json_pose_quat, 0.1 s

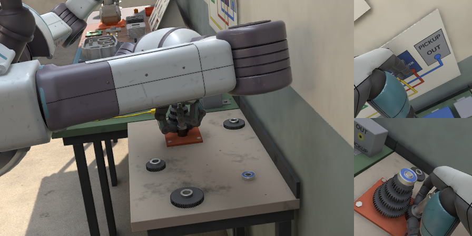R 504 234 19, 4 5 -100, 100 5 4, 14, tips 25 34 133, 26 80 135, 9 55 79. L 625 532 335, 0 0 -100, -100 0 0, 119, tips 21 13 152, 30 -130 154, 6 -130 154. Camera 343 -939 563, 12 91 -39, 98 -16 -9
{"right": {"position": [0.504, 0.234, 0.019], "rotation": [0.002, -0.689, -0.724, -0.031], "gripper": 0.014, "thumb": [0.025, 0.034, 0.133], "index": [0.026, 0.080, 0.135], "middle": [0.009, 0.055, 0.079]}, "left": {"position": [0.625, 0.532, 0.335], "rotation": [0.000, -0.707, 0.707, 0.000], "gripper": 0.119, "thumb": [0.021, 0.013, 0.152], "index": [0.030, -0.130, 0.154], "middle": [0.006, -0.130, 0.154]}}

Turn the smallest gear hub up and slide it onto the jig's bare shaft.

{"right": {"position": [0.505, 0.235, 0.018], "rotation": [0.001, -0.689, -0.724, -0.031], "gripper": 0.015, "thumb": [0.025, 0.033, 0.133], "index": [0.026, 0.081, 0.135]}, "left": {"position": [0.625, 0.533, 0.335]}}
